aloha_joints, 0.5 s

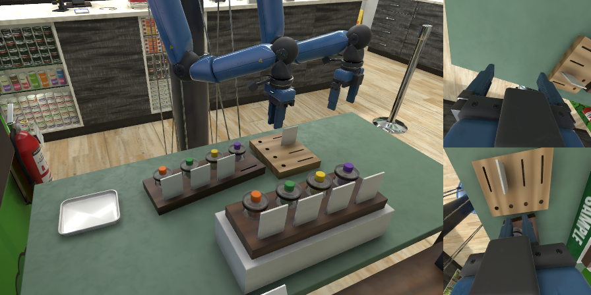R joints -33 11 102 0 -112 -48, 424 9 1005, 0 -1 -100, 99 -15 1, 22. L joints 12 7 108 0 -114 -12, 456 296 1012, 0 0 -100, 0 -100 0, 94. Torso joints 830. Base. Camera 1001 -597 1466, -68 47 -56, 56 83 1
[0.211, 0.118, 1.879, -0.001, -1.997, -0.212, 1.00, -0.582, 0.184, 1.773, -0.008, -1.956, -0.841, 0.23, 0.830, 0.000, 0.000, 0.000]

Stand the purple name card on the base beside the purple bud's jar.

[0.210, 0.117, 1.880, -0.001, -1.997, -0.211, 1.00, -0.734, 0.291, 1.549, -0.006, -1.840, -0.659, 0.23, 0.830, 0.000, 0.000, 0.000]
